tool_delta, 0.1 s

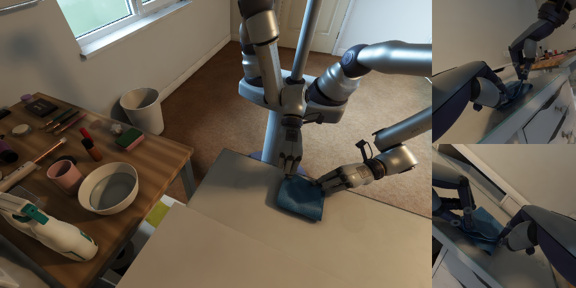R 206 575 400, -7 96 -28, -25 -29 -93, 0, tips 16 44 138, 23 56 138, 6 33 83, -11 28 71. L 296 599 371, -71 70 1, 62 63 46, 0, tips 13 -47 137, 23 -56 138, 6 -34 82, -11 -28 70. Camera 1358, -3 73 69, 100 5 0

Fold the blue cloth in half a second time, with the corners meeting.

R501496508501500500500t505536484i497468482m500499496r500500500 L499501501500500500500t507469486i497531483m500501497r500499500
